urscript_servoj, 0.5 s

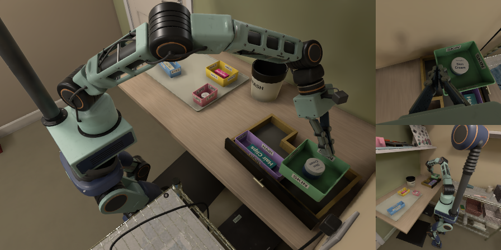R joints 62 53 35 69 111 -60 83, 463 -581 142, -7 -57 -82, -100 4 6, 2. Torso joints 364. Base. Camera -81 -650 712, 41 54 -73, 75 -65 -7
servoj([1.0748, 0.9222, 0.6045, 1.2104, 1.9404, -1.0496, 1.4553])
rq_move(251)
set_torso([0.364])
set_base([0.000, 0.000, 0.0000])

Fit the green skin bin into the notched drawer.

servoj([1.0396, 1.0028, 0.5720, 1.0950, 1.9327, -1.0807, 1.4741])
rq_move(255)
set_base([0.000, 0.000, 0.0002])
